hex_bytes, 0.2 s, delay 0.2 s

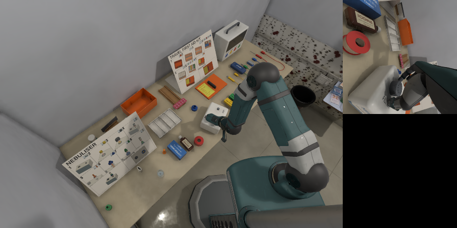R 265 1005 537, 26 85 46, -86 -1 51, 34, tips 15 13 124, 15 79 126, 7 44 66. Base. Camera 1904, 1 87 50, 100 -1 0

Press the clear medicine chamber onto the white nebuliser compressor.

7FE8007E48008008009E98008008008008008007FF7FF810800800800
